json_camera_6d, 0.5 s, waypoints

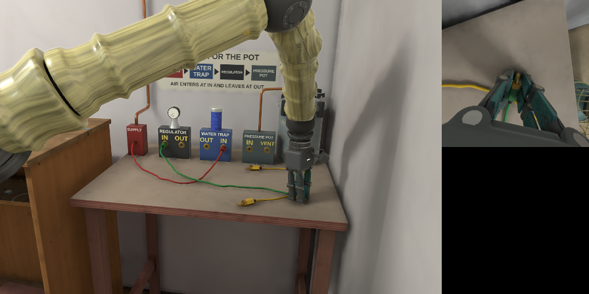R 240 145 1084, 4 96 26, -68 22 -70, 19. Base. Camera 487, 2 -95 -31
{"arm": {"position": [0.240, 0.145, 1.084], "rotation": [0.733, 0.153, -0.662, -0.679, 0.217, -0.701], "gripper": 0.019}, "base": [0.000, 0.000, 0.000]}

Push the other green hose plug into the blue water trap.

{"arm": {"position": [0.214, 0.106, 1.112], "rotation": [0.862, 0.105, -0.495, -0.504, 0.261, -0.823], "gripper": 0.000}, "base": [0.000, 0.000, 0.000]}
